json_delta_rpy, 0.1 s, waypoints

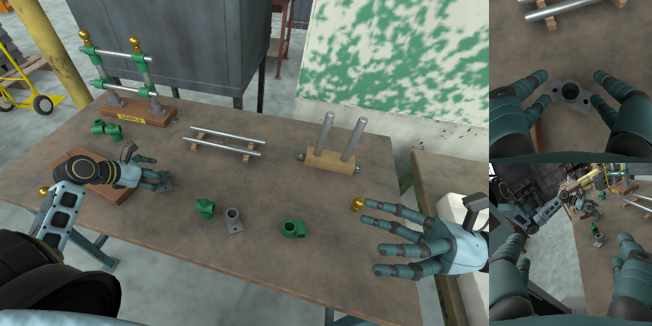R 365 -103 245, -12 98 -15, 90 5 -44, 112, tips 19 -66 131, 19 66 131, -19 66 131, -19 -66 131. L 428 456 60, 70 -24 -67, -32 -95 0, 55, tips 19 36 131, 19 -36 131, -19 -36 131, -19 36 131. Base. Camera 124 32 609, 61 26 -75, 40 -92 0

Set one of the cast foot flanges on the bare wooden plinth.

{"right": {"position": {"x": -0.6, "y": 0.1, "z": -0.1}, "rotation": {"roll": 0.1, "pitch": -0.1, "yaw": 0.0}}, "left": {"position": {"x": 12.9, "y": -4.2, "z": -11.8}, "rotation": {"roll": 0.5, "pitch": 0.1, "yaw": 0.1}, "thumb": {"thumb_x": 0.0, "thumb_y": 0.5, "thumb_z": -0.3}, "index": {"index_x": 0.0, "index_y": -0.5, "index_z": -0.9}, "middle": {"middle_x": 0.0, "middle_y": -0.5, "middle_z": -0.9}, "ring": {"ring_x": 0.0, "ring_y": 0.4, "ring_z": -0.9}}}
